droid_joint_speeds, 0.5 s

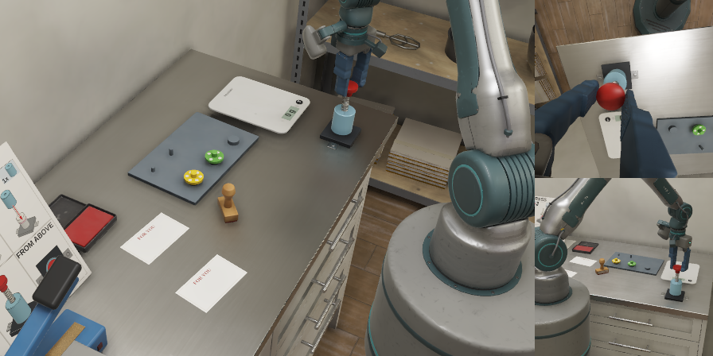R joints 22 36 100 0 44 -22, 555 -206 1056, 0 0 -100, 0 100 0, 40. Torso joints 318. Camera -330 865 1965, 54 -52 -66, -65 -76 7

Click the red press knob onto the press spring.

[0.00, 0.01, 0.00, 0.00, -0.01, 0.00, 0.68, 0.000]
